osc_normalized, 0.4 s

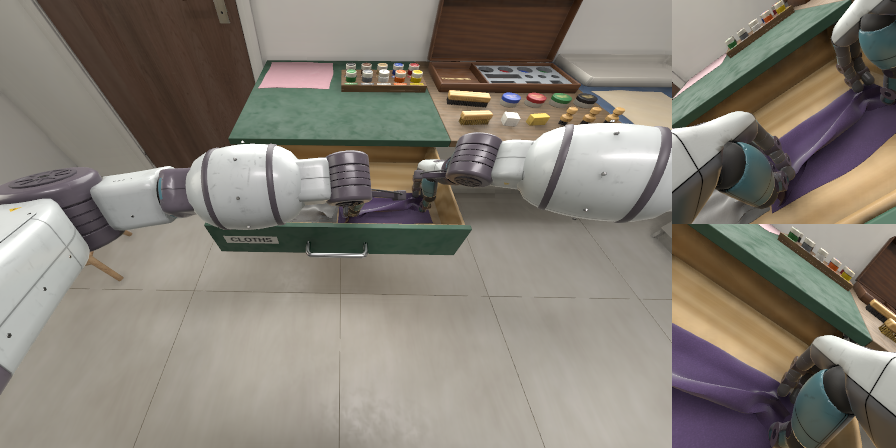R 759 -238 698, -2 0 -100, 100 0 -2, 37, tips 21 29 153, 30 86 155, 6 87 155. L 692 -35 706, -2 0 -100, -100 0 2, 0, tips 22 -66 147, 33 -72 154, 6 -69 151. Base. Camera 252 1 1224, 62 1 -79, 2 -100 0

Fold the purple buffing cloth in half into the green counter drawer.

[0.000, 0.000, -0.014, 0.000, 0.000, 0.000, 0.37, 0.000, 0.000, 0.000, 0.000, 0.007, 0.004, 0.000, 0.000, 0.000, 0.000, 0.000, 0.000, 0.000, 0.000, 0.000, 1.00, 0.000, 0.000, 0.000, 0.000, 0.000, 0.000, 0.000, 0.000, 0.000, 0.000, 0.000, 0.000]
